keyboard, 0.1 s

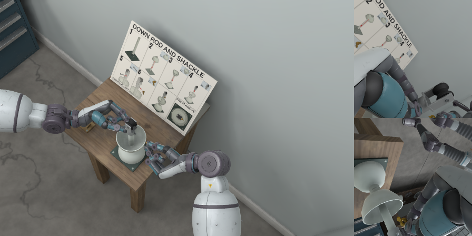R 26 1132 409, -70 17 69, -43 67 -61, 0, tips 22 49 153, 25 67 155, 9 56 78. L -62 1143 491, 83 -2 -56, -56 0 -83, 0, tips 23 -46 153, 24 -71 154, 9 -56 79. Base. Camera 1368, 10 90 42, 99 -11 0

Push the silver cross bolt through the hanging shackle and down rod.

R> a6 w5 i1 l1 thumb 0 2 -1 index 1 -2 -1
